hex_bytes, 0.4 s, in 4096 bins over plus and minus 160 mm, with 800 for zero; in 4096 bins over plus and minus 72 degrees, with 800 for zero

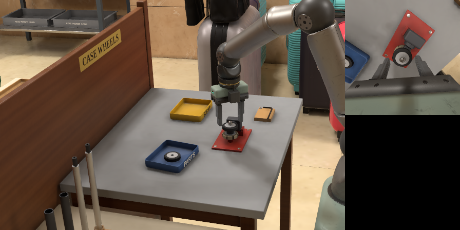R 137 798 1684, 0 100 0, 95 0 31, 61. Base. Camera 885, -3 42 91, 100 6 0

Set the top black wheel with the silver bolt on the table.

8008008008007FF81C653800800800
